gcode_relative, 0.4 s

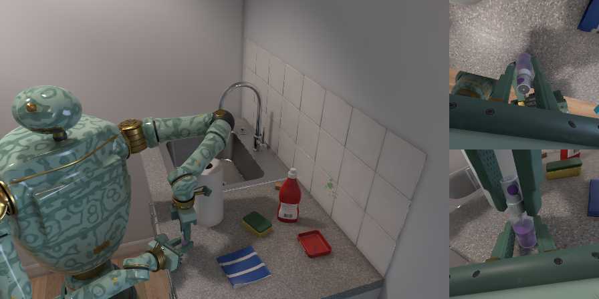R 350 188 31, -2 97 -25, 100 2 0, 30. L 351 190 75, -1 -1 -100, 87 -49 -1, 32. Base. Camera 993 -401 909, -54 67 -51, 78 63 0

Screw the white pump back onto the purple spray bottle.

T1 G91 G1 X0.0 Y0.0 Z0.0 A0.0 B0.0 C0.0 S0.0
T2 G91 G1 X0.2 Y-0.4 Z-0.1 A0.8 B0.1 C45.8 S31.6
